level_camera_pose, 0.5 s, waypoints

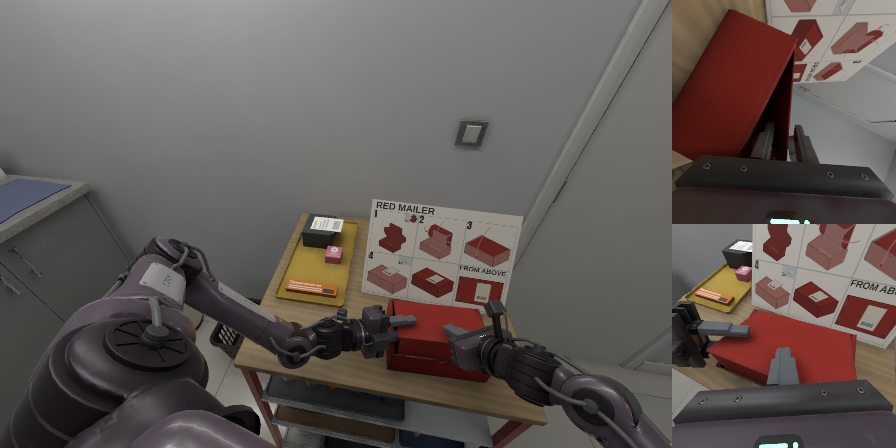R 260 579 343, -22 64 73, 96 0 29, 0. L 177 605 370, 95 18 25, 9 -93 36, 28. Base. Head 40 38. Camera 1571, 0 62 79, 100 0 0
R565645336478564573596500529000 L544651342595518525509407536028 B500500500 E500500

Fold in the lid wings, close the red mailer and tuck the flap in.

R565645335478565573596500529000 L530649339595518525508407536028 E499500
